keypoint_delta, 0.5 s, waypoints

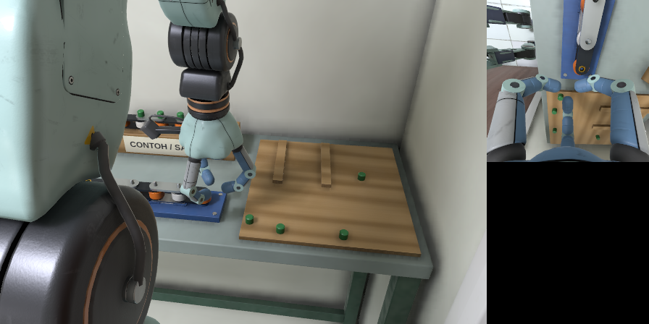R -54 418 523, -1 100 2, 56 -1 83, 24, tips 0 -20 132, 17 10 132, -17 10 132. Base. Camera 1326, -1 57 82, 100 1 0

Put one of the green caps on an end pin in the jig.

R553520484514500484486502506t500500500i501500500m499500500 B500500500
